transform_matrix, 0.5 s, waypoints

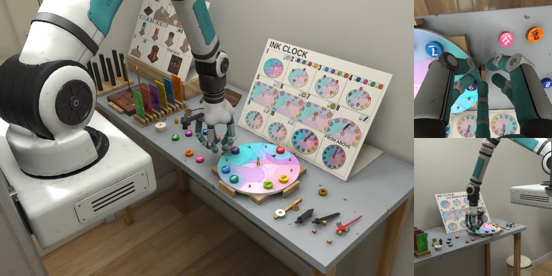R 512 180 63, 0 -1 -100, 83 55 -1, 29, tips 0 -23 146, 21 -7 146, 13 18 146, -13 18 146, -21 -7 146. Base. Camera -62 -584 721, 48 68 -55, 79 -61 -7
matrix: -0.555 0.832 -0.003 0.512 0.832 0.555 -0.008 0.180 -0.005 -0.007 -1.000 0.063; gripper: 0.029; thumb: 0.000 -0.023 0.146; index: 0.021 -0.007 0.146; middle: 0.013 0.018 0.146; ring: -0.013 0.018 0.146; little: -0.021 -0.007 0.146
base: 0.000 0.000 0.000

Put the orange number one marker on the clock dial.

matrix: -0.268 0.964 -0.005 0.579 0.964 0.268 -0.002 0.272 0.000 -0.005 -1.000 0.047; gripper: 0.031; thumb: 0.000 -0.022 0.146; index: 0.022 -0.007 0.146; middle: 0.013 0.019 0.146; ring: -0.013 0.018 0.147; little: -0.022 -0.007 0.146
